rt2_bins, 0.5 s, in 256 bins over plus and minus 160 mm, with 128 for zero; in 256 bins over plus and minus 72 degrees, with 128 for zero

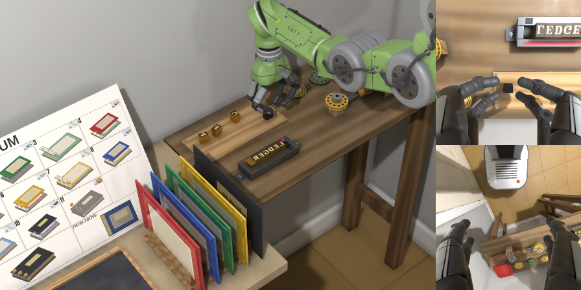R 318 13 241, 0 0 -100, 0 100 0, 126, tips 18 -74 147, 18 74 147, -18 74 147, -18 -74 147. L 560 329 55, -7 -2 -100, -30 95 0, 26, tips 18 21 130, 18 -21 130, -18 -21 146, -18 21 146. Base. Camera -685 804 1210, 70 -19 -69, -30 -95 -5

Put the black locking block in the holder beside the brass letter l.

0 128 128 128 128 128 128 0 128 128 128 128 128 128 128 128 128 128 128 128 128 128 114 128 128 128 202 128 128 128 128 128 128 128 128 128 128 128 128 128 128 128
